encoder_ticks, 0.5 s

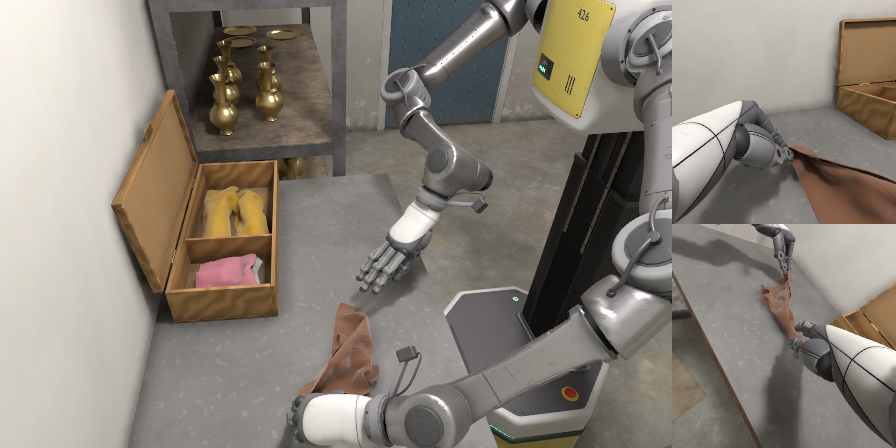R joints 58 4 -86 97 23 -80 80, 469 223 54, -8 -4 -100, 88 47 -9, 39, tips 30 105 101, 29 155 105, 5 166 110, -19 156 105. L joints 39 66 -78 62 37 23 81, 711 502 48, 29 -53 -79, -95 -11 -28, 0, tips 19 -51 134, 17 -62 137, 7 -45 74, -11 -45 62. Torso joints 789. Base. Camera 710 925 742, -9 -78 -61, -99 12 0
2706,2090,1072,3147,2314,1134,2954,39,30,105,101,29,155,105,5,166,110,-19,156,105,2487,2795,1155,2758,2470,2309,2973,0,19,-51,134,17,-62,137,7,-45,74,-11,-45,62,789,0,0,2048

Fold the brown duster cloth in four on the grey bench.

2705,2088,1073,3146,2314,1130,2957,39,30,105,101,29,155,105,5,165,111,-19,156,106,2487,2795,1155,2758,2470,2309,2973,39,30,-103,103,29,-155,105,4,-159,117,-19,-151,112,789,0,0,2048
